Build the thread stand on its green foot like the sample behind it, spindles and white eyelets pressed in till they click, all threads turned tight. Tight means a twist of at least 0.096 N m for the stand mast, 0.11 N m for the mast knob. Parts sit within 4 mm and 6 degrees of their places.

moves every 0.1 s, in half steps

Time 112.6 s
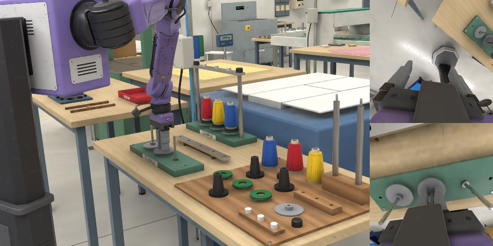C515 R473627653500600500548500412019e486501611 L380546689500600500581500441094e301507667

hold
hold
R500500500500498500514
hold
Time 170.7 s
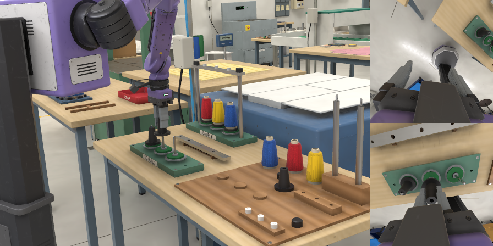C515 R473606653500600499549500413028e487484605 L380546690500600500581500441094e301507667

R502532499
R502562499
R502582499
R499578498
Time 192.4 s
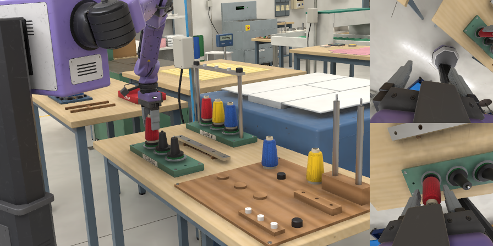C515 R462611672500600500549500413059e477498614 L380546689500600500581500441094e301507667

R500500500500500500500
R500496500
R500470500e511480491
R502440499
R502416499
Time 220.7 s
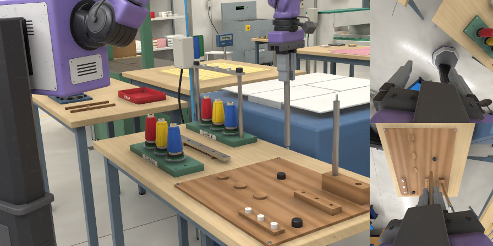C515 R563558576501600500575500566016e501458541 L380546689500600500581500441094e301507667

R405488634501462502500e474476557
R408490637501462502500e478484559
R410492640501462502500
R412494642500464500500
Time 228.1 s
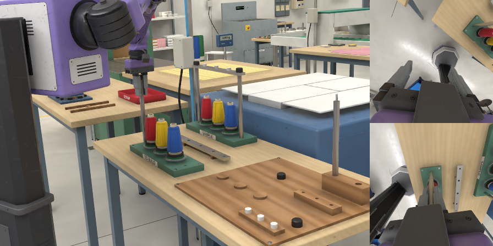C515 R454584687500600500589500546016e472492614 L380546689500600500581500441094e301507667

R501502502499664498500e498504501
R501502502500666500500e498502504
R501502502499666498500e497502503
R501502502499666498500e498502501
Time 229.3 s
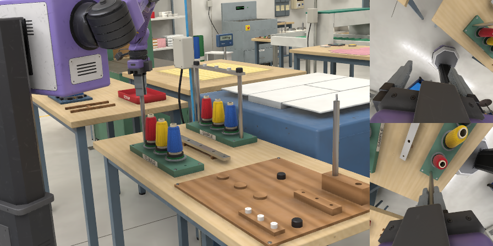C515 R454584687500600500458500409016e470491614 L380546689500600500581500441094e301507667

R501502502500574500500
hold
hold
hold
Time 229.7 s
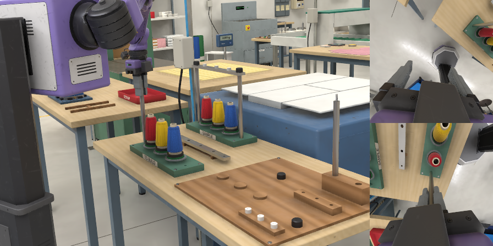C515 R454584687500600500438500421016e468490614 L380546689500600500581500441094e301507667

hold
R501504502500500500513
hold
hold
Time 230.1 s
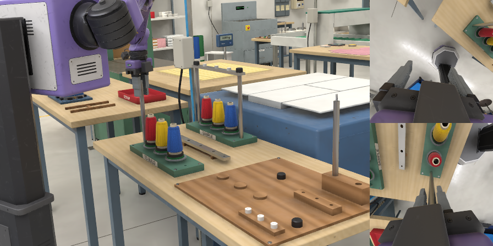C515 R454584687500600500438500422029e468490614 L380546689500600500581500441094e301507667

hold
R500494500
R500468500e508488494
R500436500
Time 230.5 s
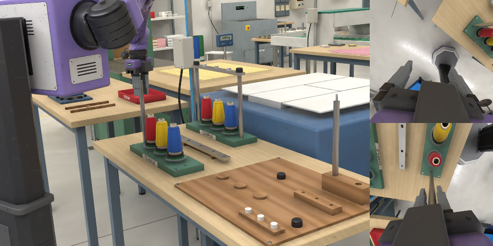C515 R454583687500600500438500422029e468490614 L380546689500600500581500441094e301507667

R500400500
R502380499500498500500
R503390497500492500500
R506414492498482501500
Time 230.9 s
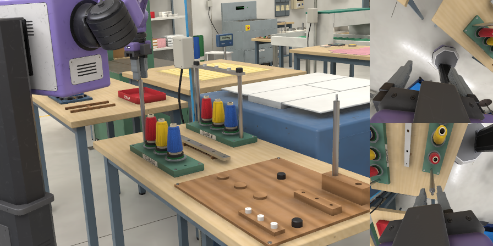C515 R454567687500600501439501421029e469482610 L380546689500600500581500441094e301507667

R519438482498468501500
R535454467498458501500e544464469
R558460448500450500500e565456453
R576466428500446500505e580452437
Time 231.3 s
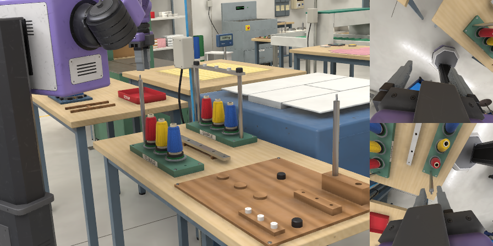C515 R459559683500600500457500410032e474477606 L380546690500600500581500441094e301507667

R596468412500446500500e592450423
R607472400500446500500e599454409
R616476393498450501500e600462401
R618482388498452501500e598472392
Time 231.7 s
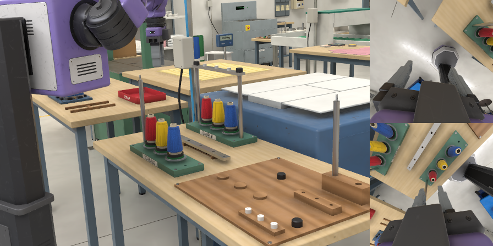C515 R475555669500600501482501402034e488469594 L380546689500600500581500441094e300507667

R620486387497456500500e592482389
R621488386499458498500e589492384
R621490386499460498500e582500382
R621492386499462498500e575508377
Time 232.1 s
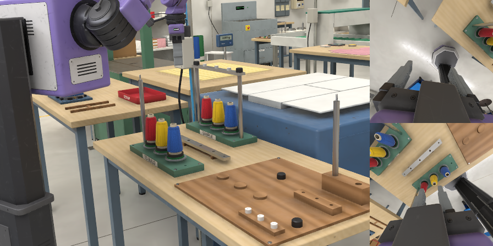C515 R493553652500600501504501400034e501467577 L380546689500600500581500441094e300507667

R621494386497464500500e570518376
R622494387497466500500e563526374
R624496386497466500500e555534375
R624498386497466500500e548540376
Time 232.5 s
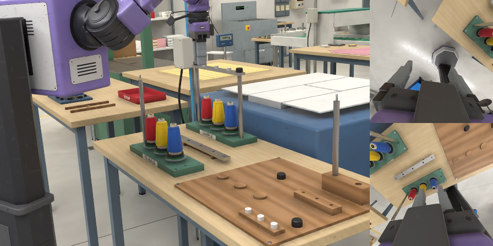C515 R510552636500600501522501402034e511470559 L380546689500600500581500441094e300507667

R623500385499466498500e541548376
R623502385497466500500e534554380
R623502385497466500500e526562383
R622504387497466500500
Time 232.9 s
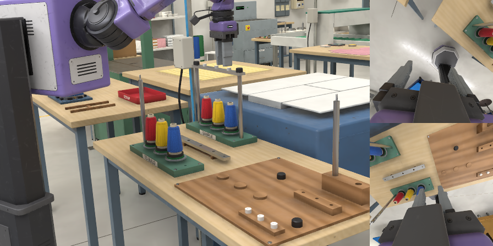C515 R528552620500600501539501408034e517477540 L380546689500600500581500441094e300507667

R624504386499466498500
R623506385499466498500
R623506385499466498500e506576415
R623508385497464500500e502576426
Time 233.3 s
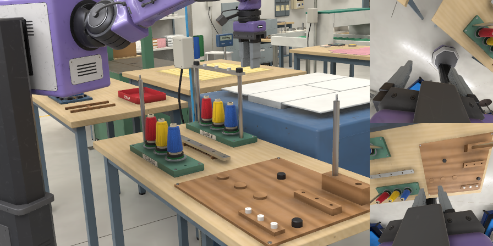C515 R546552604500600501555501416034e519488525 L380546689500600500581500441094e301507667

R624510386497464500500e501578438
R623512385497462500500
R623514385497462500500
R623516385497460500500
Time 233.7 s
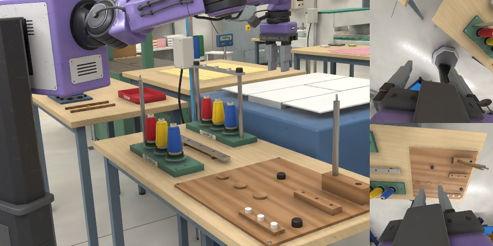C515 R564554587500600501570501428034e519499517 L380546689500600500581500441094e300507667

R624518383497456500500
R623522385497452500500
R617526390499450498500
R606528399499448498500
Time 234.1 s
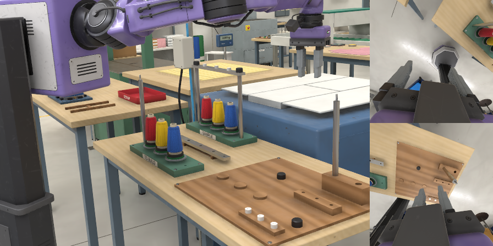C515 R581557572499600501585501447034e519503515 L380546689500600500581500441094e300507667

R590532414499446498500
R573532431499446498500
R552530453499452498500
R533524471499460498500
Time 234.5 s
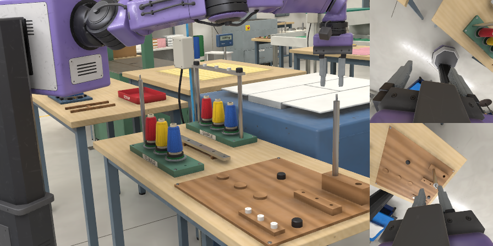C515 R592562562499600501596501471034e520502518 L380546689500600500581500441094e301507667

R517516486
R508510494499486498500
R503504497
hold
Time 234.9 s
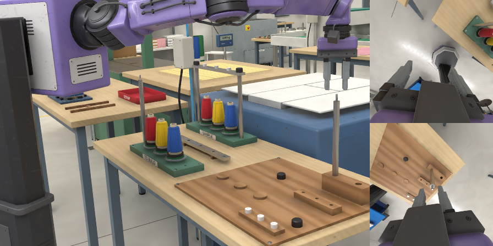C515 R594563560500600500598500480034e521502519 L380546689500600500581500441094e301507667

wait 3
R502514499
R505530496
R503554495
R503572497
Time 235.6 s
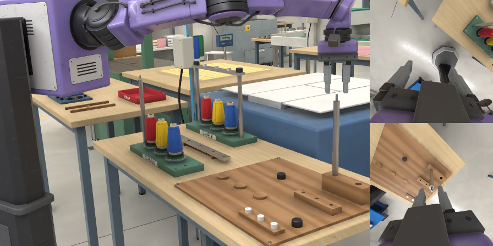C515 R594567560500600500598500480034e521502520 L380546689500600500581500441094e301507667

R502590499
R500598500
R499588498
R499570498
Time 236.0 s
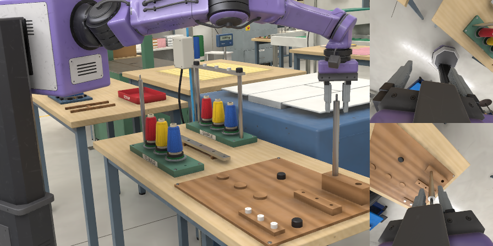C515 R594580560500600500598500480034e522504522 L380546689500600500581500441094e301507667

R500542500
R500522500
hold
R500502500500500500467
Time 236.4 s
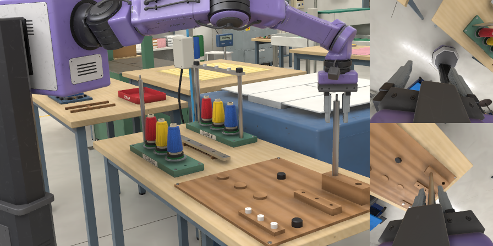C515 R594585560500600500598500480034e523505524 L380546689500600500581500441094e301507667

hold
R500500500
hold
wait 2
R500470500 L510490500500510500500
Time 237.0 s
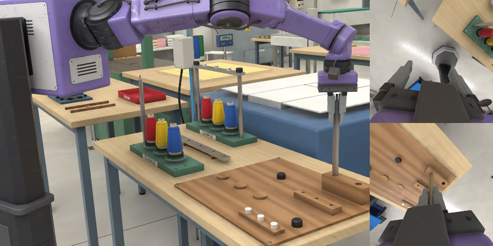C515 R594585560500600500598500480016e523505524 L380546689500600500581500441094e301507667

R500442500e492498478 L526482500500522500500e519448508
R500418500500494500500 L563478498500534500500e547406523
R497414500500488500500 L600484496500544500500e581384540
R493428503500474500500 L634494494500546500500e617376552
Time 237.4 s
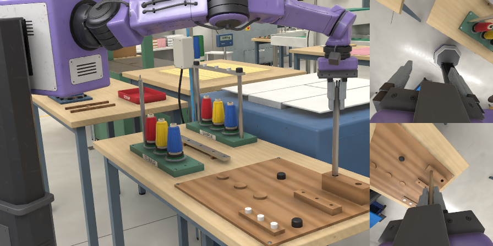C515 R594575560500600500598500483016e522505521 L388543689499600500571501429094e305496669

R486444509500462500500 L659508492500546500460e644388556
R477458516500452500500 L669518492499542498460
R465464523500446500500 L673528491500540497460
R452468529500444500500 L670532490499538496469
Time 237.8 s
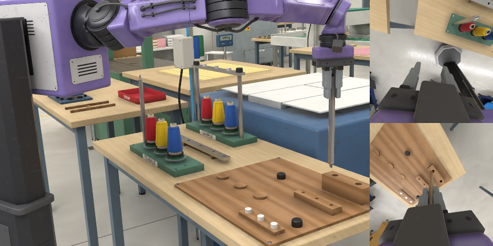C515 R591568562500600500600500506016e520505517 L412546689498600500554501416054e327480677

R438470535500444500500 L667538490499538496500e667482534
R429472540500444500500 L665544490499538496500e665504528
R421474546500444500500 L663550491500540497500e660522522
R414476552500444500500 L656558492500544497500e653536514
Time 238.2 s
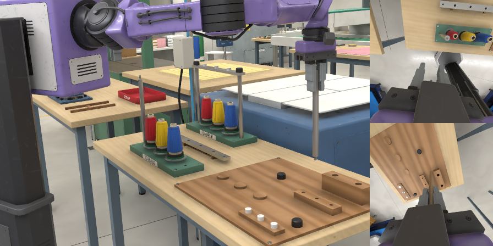C515 R580565568501600500594500534016e518509512 L436552688499600500537500407033e352478682

R405478557501444502500 L644562493500546497500e641548509
R397480561501444502500 L610560493500544497500
R391482563501444502500 L574550496500538497500
R385484565500444500500 L537534498
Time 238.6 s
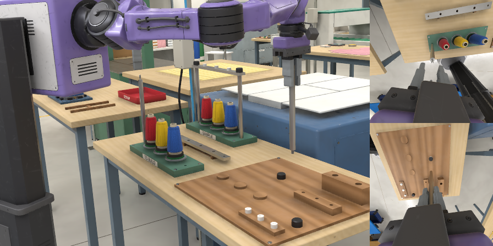C515 R566562576500600500581500559016e516513509 L453560687499600499516500401033e371484683

R379486567500444500500
R376488570500444500500
R375490571501444502500
R374494574500444503500
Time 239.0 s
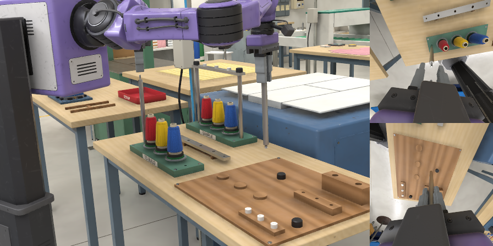C515 R549560586501600500561499579016e516514509 L454562687500600500512500401033e373486684

R374496574500444503500
R373500572500444503500
R375502571500444503500
R376504570500444503500
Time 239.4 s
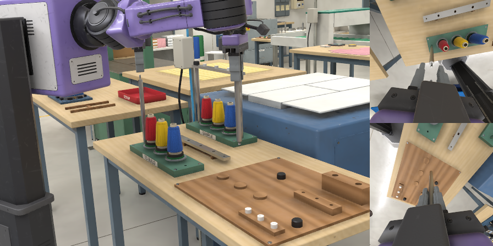C515 R531560597501600500536500593016e518507513 L454562687500600500512500401033e373486684

R379506567500444503500
R384508566501444502500
R388512562501444502500
R394514560501444502500e512448578
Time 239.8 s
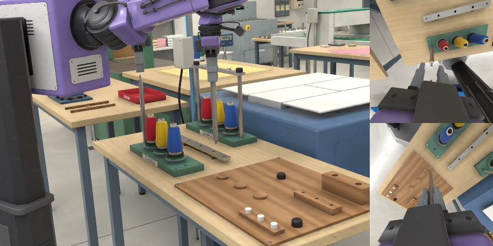C515 R514561607501600500508500600016e521496522 L454562687500600500512500401033e373486684

R399516556498444501500e512456581
R408518552498444501500e509464581 L500500500
R417520547498444501500
R426522542501444502500
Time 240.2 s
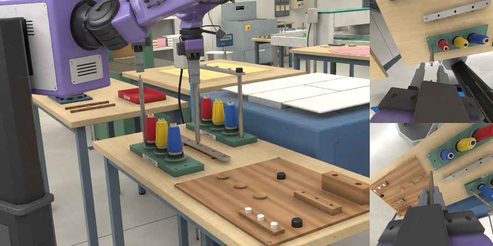C515 R501564614501600500480501598016e522490534 L454562687500600500512500401033e373486684

R437524536501444502500
R447526530501444502500
R459528523500446503500
R471526516500452503500
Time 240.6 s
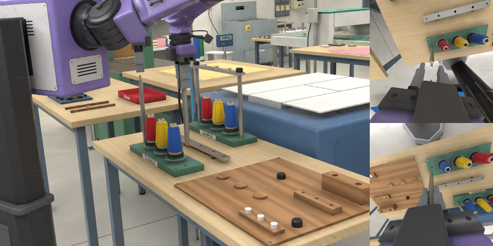C515 R493568619500600500453500588016e522488543 L454562687500600500512500401033e373486684

R484522508500462503500
R491514505500474500500
hold
hold
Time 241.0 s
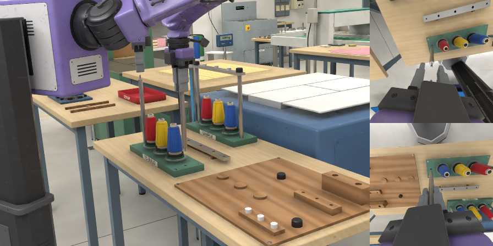C515 R492570619500600500441500581016e523489546 L454562687500600500512500401033e373486684

hold
hold
hold
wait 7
R499522498 L497518497
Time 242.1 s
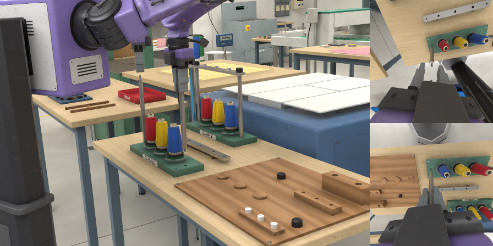C515 R492570619500600500441500581016e523489546 L454562687500600500512500401033e373486684

R497544497 L495540497
R497562497 L495574497
R499564498e510530515 L497600500e510546512
R500548500e507524512 L499610498e516554513
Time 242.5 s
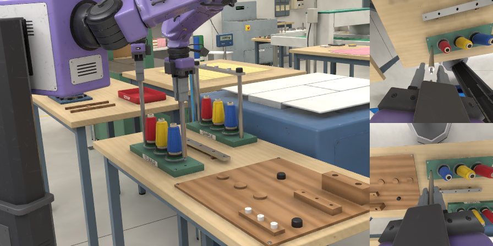C515 R492578619500600500441500581016e524492548 L453572687499600500512500401033e374489684

L499606498e517556512
L499576498
hold
hold
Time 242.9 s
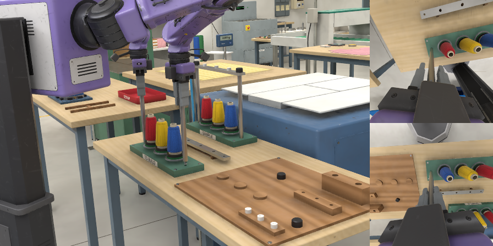C515 R492581619500600500441500581016e524494549 L453584687499600500512500401033e376496686

hold
L500502500
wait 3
R497500500
hold
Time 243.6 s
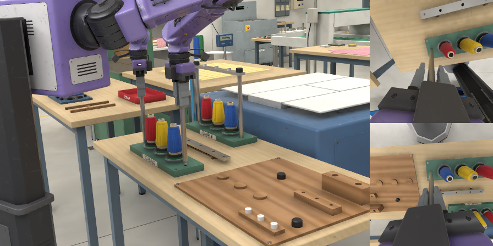C515 R492581619500600500441500581016e524494549 L454584687500600500512500401033e376497686

R498504501
R498508501
R500510500
R500510500
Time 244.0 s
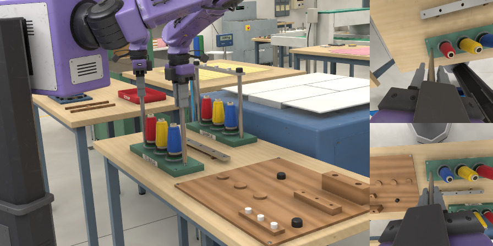C515 R491582619500600500441500581016e524494550 L454584687500600500512500401033e376497686

hold
R500504500
hold
hold
hold
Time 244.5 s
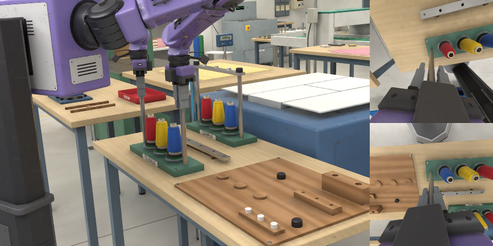C515 R492583619500600500441500581016e524494550 L454584687500600500512500401033e376497686

R499502498
R499504498500508500500
R499506498500546500500
R500504500500592500500e497486505
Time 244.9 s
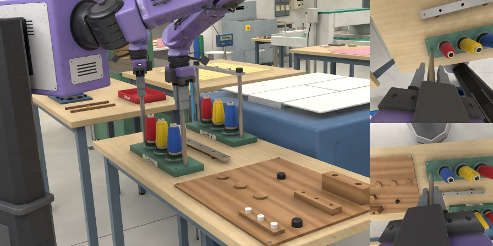C515 R492584619500600500444500583016e524494550 L454584686500600500512500401033e376497686

R500502503500630500500
R500502503500652500500
R500502503500660500500e489468514
R500502503500664500500
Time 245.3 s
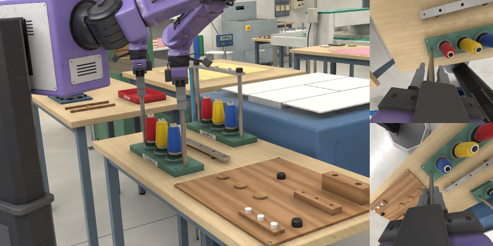C515 R492584619500600500510500600016e523490552 L453584686500600500512500401033e376497686

R500502503500664500500e487466516
R500502503500664500500
R500502503500664500500e482462520
R500502503500664500500
